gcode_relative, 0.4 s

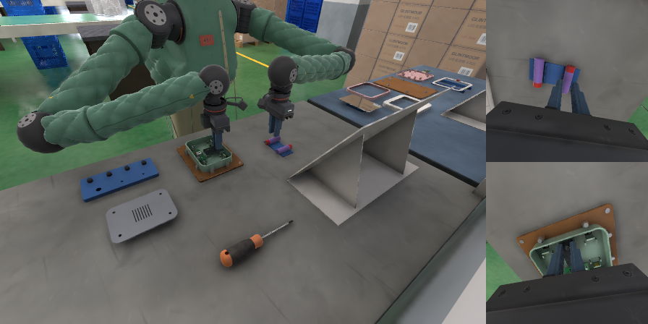R 550 -313 42, 0 0 -100, 96 -29 0, 13. L 635 -121 52, 0 0 -100, -98 18 0, 17. Camera 1042 -679 473, -54 54 -64, 69 72 3

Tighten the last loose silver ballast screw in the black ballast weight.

T1 G91 G1 X0.7 Y-0.2 Z2.0 A0.1 B0.1 C9.0 S12.5
